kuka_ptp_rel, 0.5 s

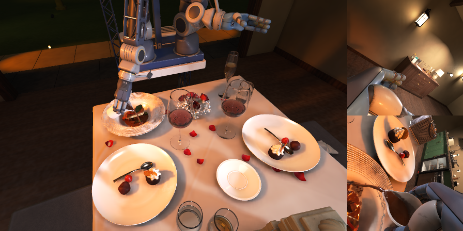R joints -13 28 -30 140 31 -19 -28, 567 -289 127, -18 -32 -93, 93 -36 -5, 49, tips 13 8 104, 18 68 105, 4 70 105, -10 67 102. L joints 29 10 48 139 63 -78 63, 658 183 418, 99 10 5, 10 -99 12, 81, tips 13 10 103, 18 -89 104, 3 -89 105, -11 -90 102. Torso joints 511. Camera 1145 -251 604, -68 21 -70, 31 95 -2

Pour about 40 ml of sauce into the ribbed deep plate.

R: PTP_REL {A1 -3.32, A2 1.38, A3 -2.35, A4 -0.21, A5 2.77, A6 -0.20, A7 -1.72}
R: GRIP(33.9)
